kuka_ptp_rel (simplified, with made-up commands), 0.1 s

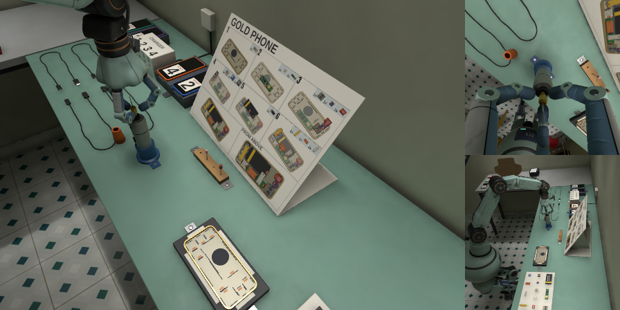R joints 0 24 82 0 64 107, 531 2 147, -1 1 -100, -30 -95 0, 24, tips 0 -21 132, 18 8 132, -17 11 132. Torso joints 192. Base. Camera 123 -350 561, 64 19 -75, 29 -96 1

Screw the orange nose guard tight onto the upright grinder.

GRIP(45.5)
SET_index({index_x -1.3, index_y -1.0, index_z 0.4})
